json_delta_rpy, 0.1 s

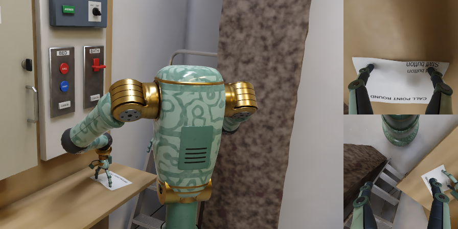R 316 -14 970, 0 0 -100, 0 100 0, 83, tips 0 -50 96, 0 49 97. L 411 191 809, 0 0 -100, 87 49 0, 82, tips 0 47 96, 0 -46 96. Camera -884 333 1445, 92 -29 -26, -29 -96 6

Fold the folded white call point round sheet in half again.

{"left": {"grip": 0.74, "thumb": {"thumb_x": 0.0, "thumb_y": -6.3, "thumb_z": 0.9}, "index": {"index_x": 0.0, "index_y": 8.9, "index_z": 0.9}}}
